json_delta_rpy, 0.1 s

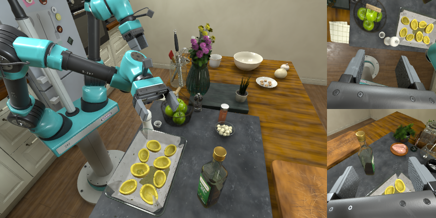R 751 -12 334, 86 -39 -33, -35 -92 18, 94. L 469 219 381, 48 -2 -88, 27 -95 16, 60. Camera 1001 -302 674, -47 58 -66, 80 60 -5

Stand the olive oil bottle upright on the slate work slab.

{"right": {"position": {"x": -1.6, "y": 0.3, "z": 1.4}}}
